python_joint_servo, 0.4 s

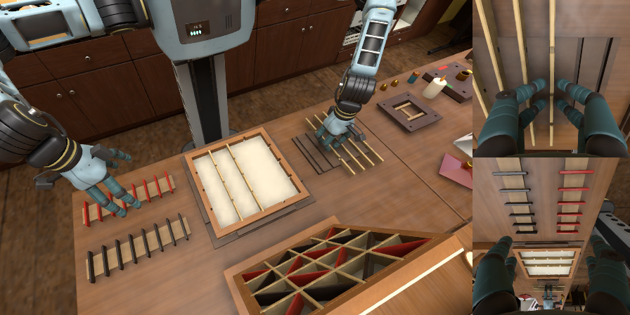R joints 123 78 -124 101 -68 81 20, 445 -353 172, 0 30 -95, -100 1 0, 112, tips 19 -66 131, 19 66 131, -19 66 131, -19 -66 131. L joints 98 50 -122 98 -89 64 -44, 478 251 25, 0 0 -100, -1 -100 0, 15, tips 19 15 131, 19 -16 131, -19 -16 131, -19 16 131. Torso joints 679. Base. Camera 767 -214 622, -51 22 -83, 42 91 -1
right.servo_j([2.139, 1.358, -2.163, 1.755, -1.180, 1.408, 0.340])
right.gripper.move(0.112)
right.move_thumb(0.019, -0.066, 0.131)
right.move_index(0.019, 0.066, 0.131)
right.move_middle(-0.019, 0.066, 0.131)
right.move_ring(-0.019, -0.066, 0.131)
left.servo_j([1.707, 0.869, -2.121, 1.710, -1.549, 1.115, -0.767])
left.gripper.move(0.015)
left.move_thumb(0.019, 0.015, 0.131)
left.move_index(0.019, -0.016, 0.131)
left.move_middle(-0.019, -0.016, 0.131)
left.move_ring(-0.019, 0.016, 0.131)
torso.move(0.679)
base.move(0.000, 0.000, 0.000)

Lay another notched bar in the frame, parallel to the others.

left.gripper.move(0.003)
left.move_thumb(0.019, 0.009, 0.131)
left.move_index(0.019, -0.009, 0.131)
left.move_middle(-0.019, -0.008, 0.131)
left.move_ring(-0.019, 0.008, 0.131)
